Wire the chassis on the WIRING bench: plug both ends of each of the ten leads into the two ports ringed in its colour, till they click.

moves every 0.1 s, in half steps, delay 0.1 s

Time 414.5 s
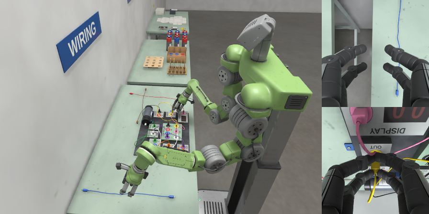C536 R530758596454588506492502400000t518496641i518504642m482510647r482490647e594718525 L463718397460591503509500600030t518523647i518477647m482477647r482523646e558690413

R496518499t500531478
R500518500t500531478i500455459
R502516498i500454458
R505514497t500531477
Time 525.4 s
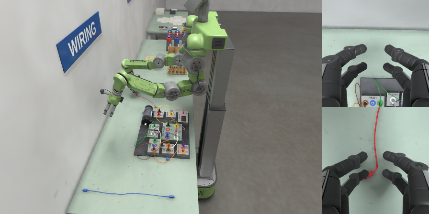C536 R452762669536591479451499413025t518479647i518521647m482520647r482479647e502686658 L423706521459591503509501600030t518523647i518477647m482477647r482523646e518679535

B493553500
B493558500
B493560500
B493561500
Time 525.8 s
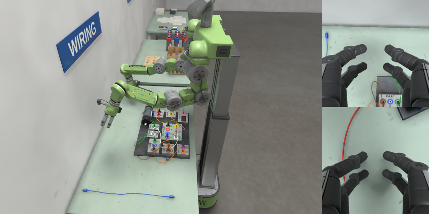C536 R453761642536591480451500413025t518479647i518521647m482520647r482479647e503686636 L424706493459591504509500600030t518523647i518477647m482477647r482523646e519679512

B493559500
B493556499
B493550500
B495543500
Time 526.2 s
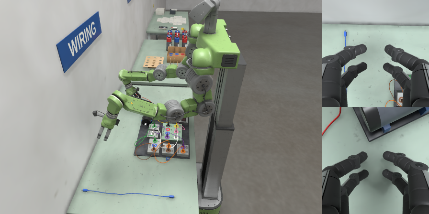C536 R454761617536591480451500413025t518479647i518521647m482520647r482479647e504686610 L424707468460591504510500600030t518523647i518477647m482477647r482523646e519679487

B496534500
B497524500
B498513500
hold
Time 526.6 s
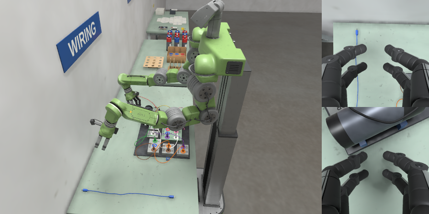C536 R455761604536591480451500413025t518479647i518521647m482520647r482479647e504686595 L425707455460591504509500600030t518523647i518477647m482477647r482523646e520679471

hold
hold
hold
hold
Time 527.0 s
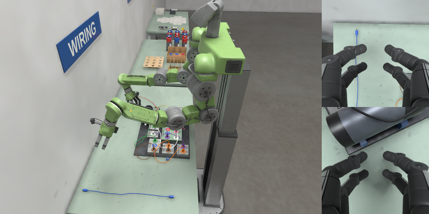C536 R455761604536591479451499413025t518479647i518521647m482520647r482479647e504686594 L425706456460591503510501600030t518523647i518477647m482477647r482523646e520679471

hold
R501490504499516496500t500498500i500502500m500503500r500498500
R501486516497532493500
R499484528494544491500t500498500m500502500
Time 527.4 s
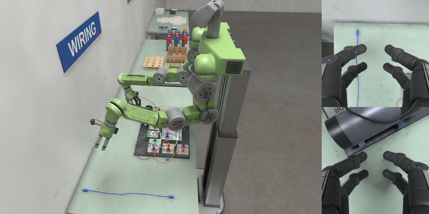C536 R454760604536590476444500417027t518478647i518522647m482522647r482478647e504685595 L425707454460591504509500600030t518523647i518477647m482477647r482523646e520679470

R500484535490552490500
R499482538488556490500
R501486539487558492500
R499488538487558494500
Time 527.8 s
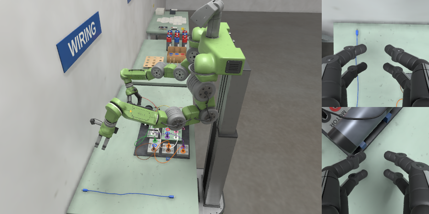C536 R453757611529585457417500444030t518477647i518523647m482523647r482477647e501678604 L425706455460591504509500600030t518523647i518477647m482477647r482523646e520679470

R501490541487556494500
R502490543487556495500
R502494545486556497500
R502496545486556499500
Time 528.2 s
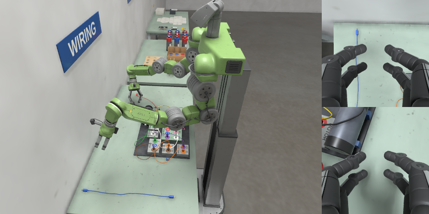C536 R453755619514580441402500478030t518477647i518523647m482523647r482477647e503674615 L425706455460591504509500600030t518523647i518477647m482477647r482523646e520679470

R504496545486556501500
R506498546485558503500
R504498545485556503500
R506500546487556506500
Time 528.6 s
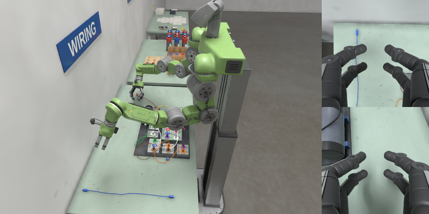C536 R452755630482572433403500525030t518477647i518523647m482523647r482477647e512676622 L425706455460591504509500600030t518523647i518477647m482477647r482523646e520679470

R506502546486556508500
R506502544488556508500
R506502544488556510500
R506504544490558512500
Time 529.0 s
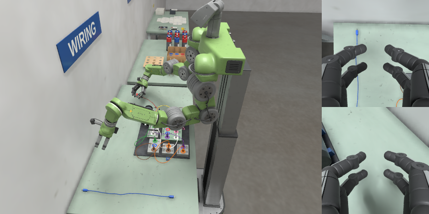C536 R452755641452564440422500562030t518477647i518523647m482523647r482477647e523681623 L425706455460591503509500600030t518523647i518477647m482477647r482523646e520679470

R506504544492558513500
R508506544492556513500
R508506544494556513500
R507508542495558515500
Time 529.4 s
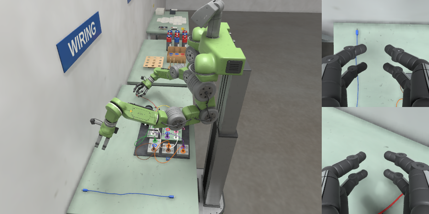C536 R452756651425554462454500589030t518477647i518523647m482523647r482477647e534687617 L425706455460591503509500600030t518523647i518477647m482477647r482523646e520679470

R507508540497558516500
R507510538497556516500
R505510540499558516500
R505514538501558516500
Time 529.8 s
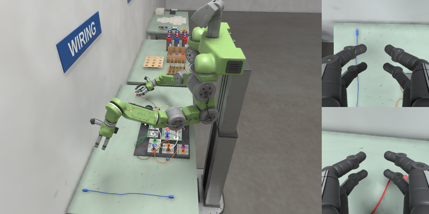C536 R453758661411545495495500600030t518477647i518523647m482523647r482477647e542693606 L425706455460591503509500600030t518523647i518477647m482477647r482523646e520679470

R504514535503556515500
R502514531505554515500
R503514527506552513500
R505512519504538509500
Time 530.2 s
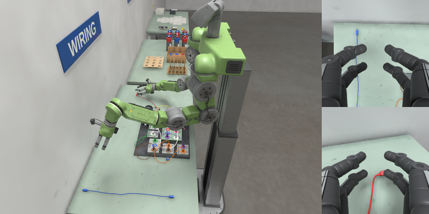C536 R454761670412535533535500594030t518477647i518523647m482523647r482477647e546700596 L425706455460591503509500600030t518523647i518477647m482477647r482523646e520679470

R502508511503522505500
R499504504504510503500
R500500500502504502500
hold
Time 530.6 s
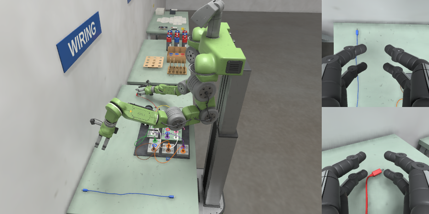C536 R454762673417531546548500587030t518477647i518523647m482523647r482477647e548704591 L425706455460591504509500600030t518523647i518477647m482477647r482523646e520679470

hold
B501499500
B507493500
B516483500
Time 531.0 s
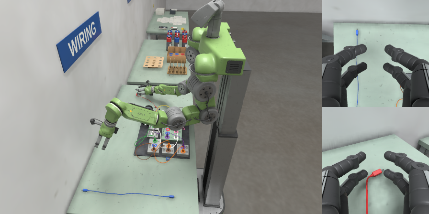C536 R454762673417531546549500587030t518477647i518523647m482523647r482477647e548705591 L425706455459591504509500600030t518523647i518477647m482477647r482523646e519679471

B523477500
B522479500
B513488500
hold
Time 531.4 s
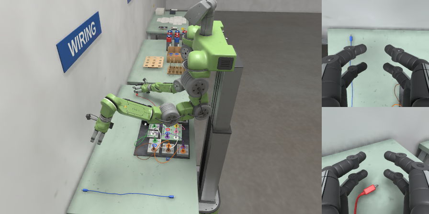C536 R446763683417531546549500587030t518477647i518523647m482523647r482477647e540705600 L416707466460592503510501600030t518523647i518477647m482477647r482523646e512679479

hold
hold
hold
hold
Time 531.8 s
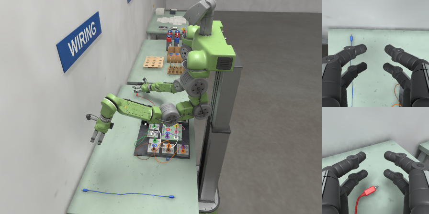C536 R447761681417530546548500587030t518477647i518523647m482523647r482477647e540705600 L419706463459591504509500600030t518523647i518477647m482477647r482523646e512679480

hold
hold
hold
hold
